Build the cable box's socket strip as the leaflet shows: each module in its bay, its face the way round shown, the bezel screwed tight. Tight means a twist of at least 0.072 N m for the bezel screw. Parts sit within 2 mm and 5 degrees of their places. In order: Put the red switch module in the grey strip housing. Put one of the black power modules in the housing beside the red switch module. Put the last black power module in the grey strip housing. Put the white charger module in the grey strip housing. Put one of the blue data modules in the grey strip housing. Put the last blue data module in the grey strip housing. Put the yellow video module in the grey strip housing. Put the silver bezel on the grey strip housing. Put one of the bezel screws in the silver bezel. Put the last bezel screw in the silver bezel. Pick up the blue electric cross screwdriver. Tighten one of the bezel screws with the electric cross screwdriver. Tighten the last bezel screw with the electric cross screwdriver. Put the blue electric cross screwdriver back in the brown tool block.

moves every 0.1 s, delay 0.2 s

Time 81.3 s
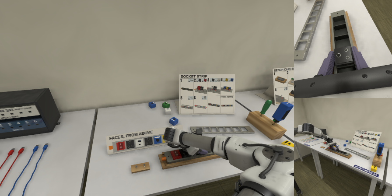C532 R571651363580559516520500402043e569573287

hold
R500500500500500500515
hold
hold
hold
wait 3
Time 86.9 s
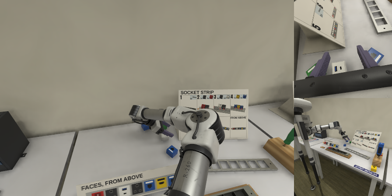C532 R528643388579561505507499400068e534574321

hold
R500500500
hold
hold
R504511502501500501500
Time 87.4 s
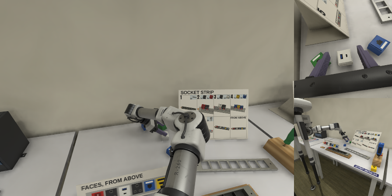C532 R524645391578562505507499400068e532576323

R508522503
R507526502
R503521500
R500512500
hold
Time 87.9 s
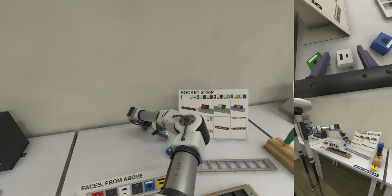C532 R526653392578563505506500400068e532581323

hold
R500500500500500500460
R500500500500501500460
R500500500500501500460
R499499500500500500500
R499499500500499500460
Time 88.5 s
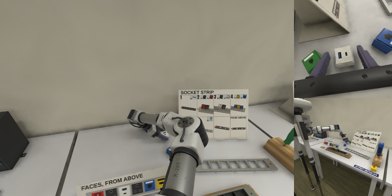C532 R526655392578563505506500400063e531582323

R500500500500500500460
R501500500500500500490
R500500500500500500490
R500500500500500500490
hold
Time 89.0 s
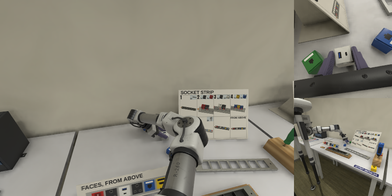C532 R526655392577563505506500400043e532581323

R500500500
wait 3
R500490500
R501480498
R507473485500498500500
R514473470500497500500
R520475461500497500500
R523478459500498500500
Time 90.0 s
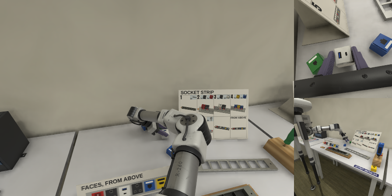C532 R528647388577563507508500400043e538574319

R525481459
R528484459499499500500
R530487459499498500500
R531490459500498500500
R532492460500498500500
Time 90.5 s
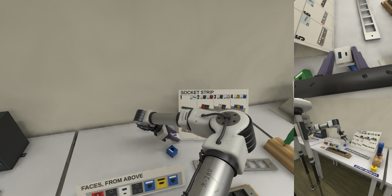C532 R540637368577563510512500401043e555561302

R533494460
R533497461500498500500
R532499462500498500500
R527501468e519498462
R520502477499499499500e518507469
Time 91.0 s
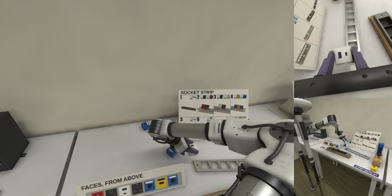C532 R556634347577563513516501401043e567553280

R511502488e512510482
R504501496
hold
hold
hold
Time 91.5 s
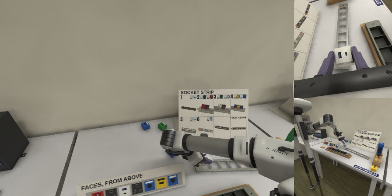C532 R563635339577563514518500402043e572556272

B498502500
B493508500
B485518500
R499498499501500500500 B477527500
B471534500
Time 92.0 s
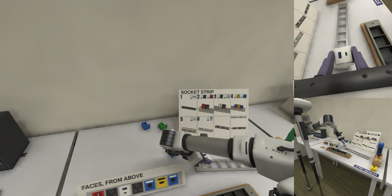C532 R562635339577563513517499402043e571555270

B468537501
B467538501
B469536500
B472532500
B478526500
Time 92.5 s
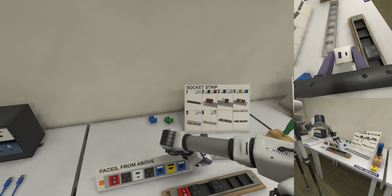C532 R563635339577563514517500402043e571556270

B486517500
B494507500
hold
hold
hold
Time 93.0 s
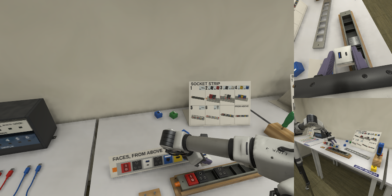C532 R563634339577562514518500402043e573556272

hold
hold
hold
R508504490500499500500
R515508480500498500500
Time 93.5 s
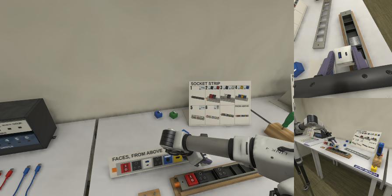C532 R563635339577563514517500402043e572556272

R518510476500498501500
R514510480500498501500
R508507488
hold
hold
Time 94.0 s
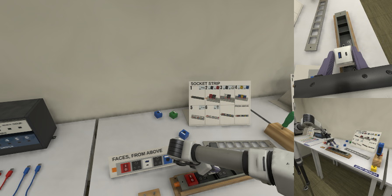C532 R569639330576563516520500402043e575555261

R500500500
hold
R501504500
R502511499500501499500
R501516499
R500515500500501499500
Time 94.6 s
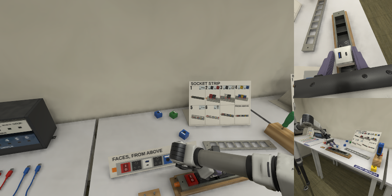C532 R570641330576563516520500402043e576557262

R500510500
R500505500
hold
hold
hold
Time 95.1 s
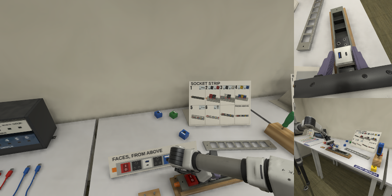C532 R570645330577562515519500402043e576560264

hold
R500500500
R500502500500499500500
R500504500
R500506500
R499506500
R499506500
R500506500
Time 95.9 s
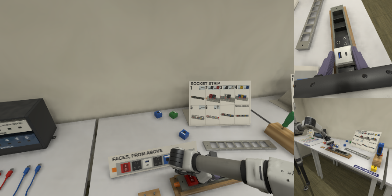C532 R570647330577562516520500402043e576561265

R500506500
R500506500
R500506500
R500506500
hold
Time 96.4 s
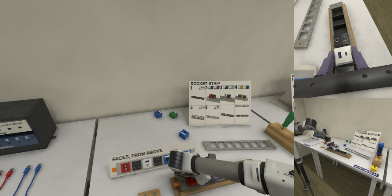C532 R570651330577562516520500402043e577564266

hold
hold
R500500500500500500515
hold
hold
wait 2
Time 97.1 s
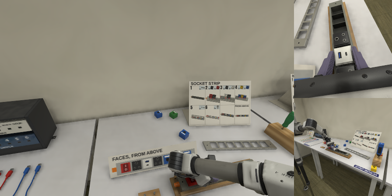C532 R570651330577562516520500402051e577564266

hold
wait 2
R500488500
R498477502500500500510
R489470511
R479472521499499500500e490485518
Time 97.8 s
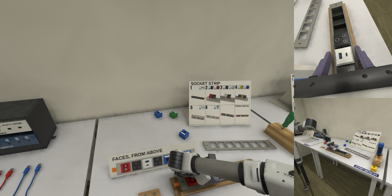C532 R569647330577562516520500402058e576561265

R473475529
R472477531500498500500
R471478532500498500500
R471480532500497499500
R472483535500496499500
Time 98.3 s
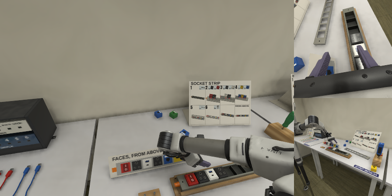C532 R557634343576563517522500403068e571557277

R473487536500496499500
R478492530500497500500
R484497523501497500500
R492500513
hold
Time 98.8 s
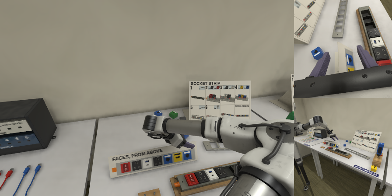C532 R545628359576562522528499404068e563557290

hold
hold
B502498500
B508491500
B517482500
B526473501
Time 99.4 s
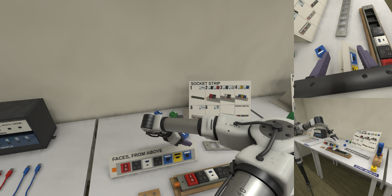C532 R544628361575562523529500404068e563557292

B532467501
B536463501
B537462500
B535463500
B531468500
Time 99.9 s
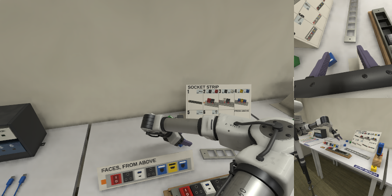C532 R544628361575562523529500404068e564557294

B524475501
B516483501
hold
hold
hold
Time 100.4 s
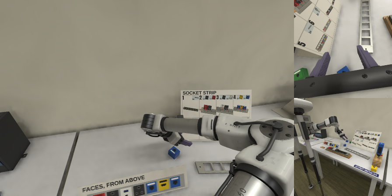C532 R544629360575562522529500404068e563557291

hold
hold
hold
hold
hold
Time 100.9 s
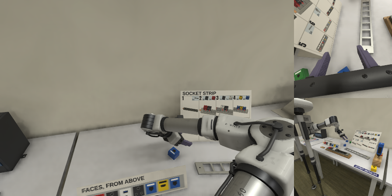C532 R544629360575562522529500404068e562557291

hold
R491503511500498498500
R481506522501496497500
R472510534501495497500
R469513540501495497500
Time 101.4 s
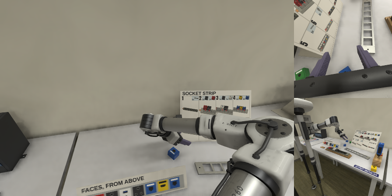C532 R541630365576560525531500405068e560559296

R466513543501495498500
R466513543500495499500
R465513543500496500500
R465514542500496501500
R463515540500496502500
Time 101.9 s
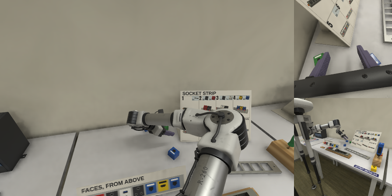C532 R525636386576558531538499408068e544567314

R462514538499496502500
R459514536499496502500
R458513533
R464511526500498501500
R473508518
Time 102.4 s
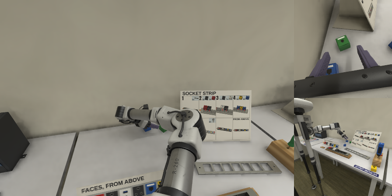C532 R505643405572560534543499410068e525577326

R486504509
hold
hold
hold
R501511504501499500500
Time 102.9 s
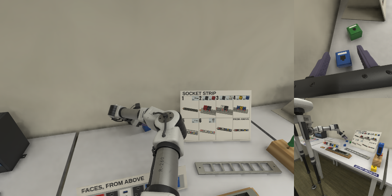C532 R498645410572560535544499410068e517580329

R502522508
R502526507500499500500
R501520503
R500511500
hold
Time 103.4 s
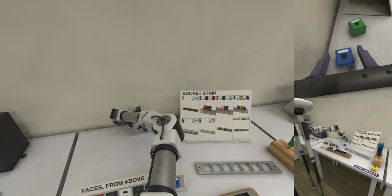C532 R499654412572560536545500411068e515585329

hold
R500500500500500500460
R500500500500500500460
R500500500500500500460
R500500500500500500460
R500500500500500500460
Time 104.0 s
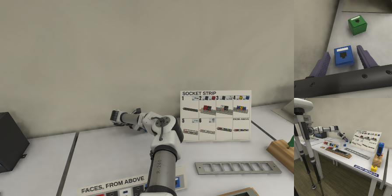C532 R499655412572560536545500411055e515586330

R500500500500500500490
R500500500500500500490
R500500500500500500490
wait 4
R500490500
R501479500500499501500
R511469502500493501500
R522464504500486500500
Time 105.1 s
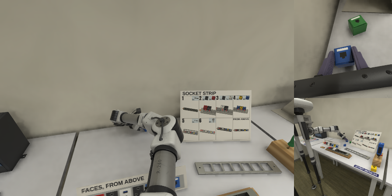C532 R499652412571560536545500411043e516584329

R531462504500483500500
R533461503500483500500
R534461502500483500500
R534461500500482500500
R533463498500482500500
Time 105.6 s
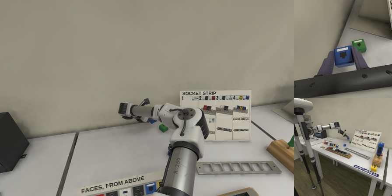C532 R511634413560560552566500424043e537568319

R531464495500481501500
R526468492500481501500e541485458
R523470490501481500500e539492457
R520475487501481500500e536497457
R518478484500481500500e535504456
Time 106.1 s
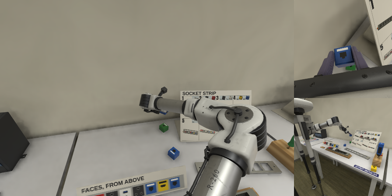C532 R526616411540561569586500450043e557557298

R516483481500481500500e532506455
R516488478500481500500e526501454
R516495474500481501500e522497452
R517501471500481501500e519496451
R521509467500481500500e517499450
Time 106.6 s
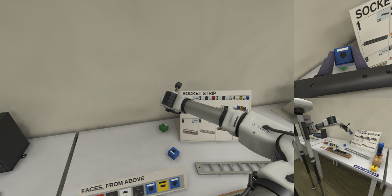C532 R534607401516560578598500481043e572557275

R524517465500482500500e513499452
R525525465500485501500e510500456
R526529466500487501500e510510459
R526533468500490500500e510520464
R527534469500492500500e508523468
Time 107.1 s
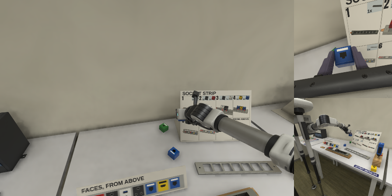C532 R545615384491560580599500511043e578558251

R526535471499495500500e506521471
R526534473
R522530478
R516522484
R509512491
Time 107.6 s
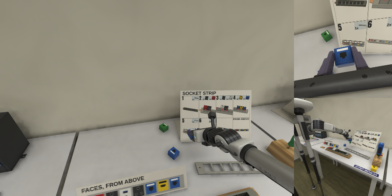C532 R559631369484560578598501520043e581569236

hold
hold
hold
B497499500
B488497500
B475493500
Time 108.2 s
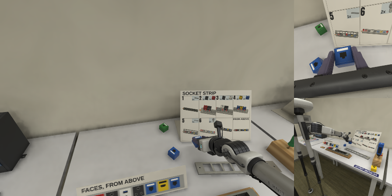C532 R562636366484560578598501520043e581572234

R501499499501499500500 B461490500
R501498498 B450487499
B442485499
B437483499
B435482500
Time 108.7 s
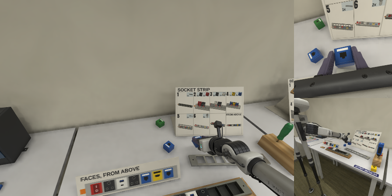C532 R562636366483560578598500521043e583572231

R500500500 B438483500
B443485500
B452487500
B462490500
B475493500
